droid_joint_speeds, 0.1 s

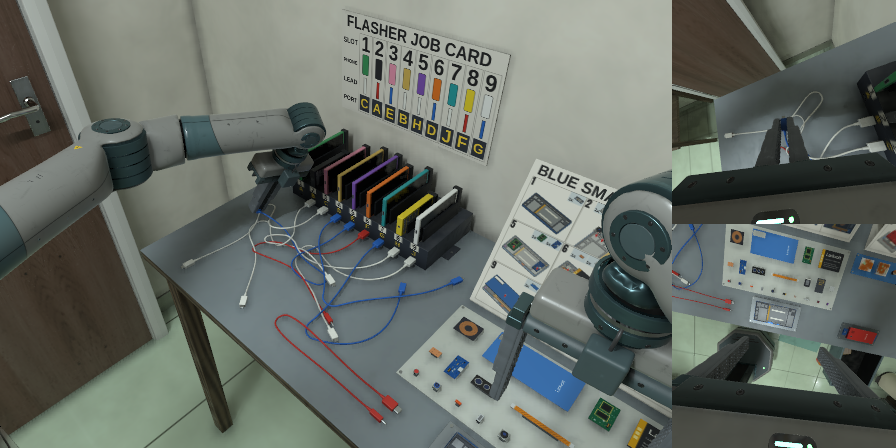R joints 91 57 -62 118 -74 115 -115, 490 -325 287, 0 0 -100, 0 -100 0, 128. L joints 84 29 -90 58 67 -107 104, 727 402 71, -17 47 -87, 95 -17 -28, 12. Torso joints 658. Base. Camera 156 -312 756, 59 50 -64, 64 -77 -1

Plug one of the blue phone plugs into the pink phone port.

[0.00, 0.00, 0.00, 0.00, 0.00, 0.00, 0.00, 0.00, 0.13, -0.12, -0.27, 0.02, 0.07, 0.04, -0.58, 1.00, 0.001, 0.000, 0.000, 0.00]
